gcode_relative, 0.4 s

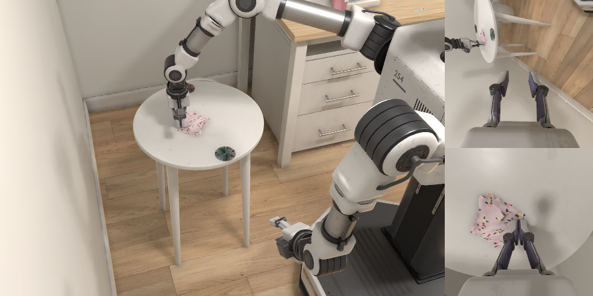R 598 -483 636, 0 0 -100, 99 -11 0, 2. L 483 91 736, 7 -78 -62, -14 61 -78, 40. Camera 813 688 1662, -21 -69 -70, -96 30 0

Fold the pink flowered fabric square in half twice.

T1 G91 G1 X-1.9 Y0.0 Z-0.5 A0.0 B0.0 C0.0 S5.1
T2 G91 G1 X0.3 Y0.2 Z-0.2
